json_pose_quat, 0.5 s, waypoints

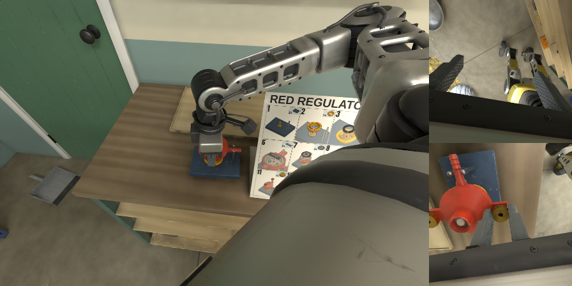R 330 -237 920, 0 0 -100, -78 63 0, 24. L 292 278 1247, 0 0 -100, 0 -100 0, 110. Base. Head -41 51. Camera 98 -50 1343, 48 -41 -77, -65 -76 0
{"right": {"position": [0.330, -0.237, 0.920], "rotation": [0.001, 0.432, -0.902, 0.001], "gripper": 0.024}, "left": {"position": [0.292, 0.278, 1.247], "rotation": [0.000, -1.000, 0.000, 0.000], "gripper": 0.110}, "base": [0.000, 0.000, 0.000], "head": [-0.708, 0.886]}

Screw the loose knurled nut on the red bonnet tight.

{"right": {"position": [0.331, -0.236, 0.920], "rotation": [-0.001, -0.097, -0.995, -0.002], "gripper": 0.000}}
